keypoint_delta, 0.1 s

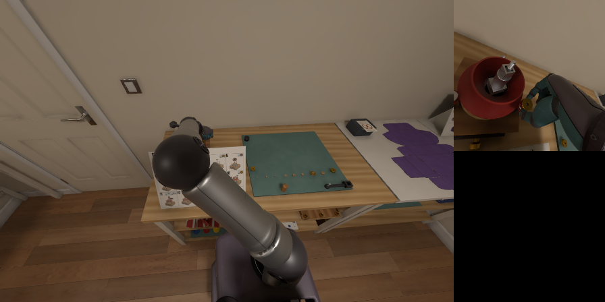R -128 599 576, 0 100 1, 30 0 95, 13, tips 16 27 124, 15 65 125, 7 45 69, -10 41 62, -22 41 56. Base. Camera 759, 0 76 65, 100 0 0

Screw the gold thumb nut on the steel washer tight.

R500500500498500494502500506t499496500i501504500m500500500r500500500l501500500
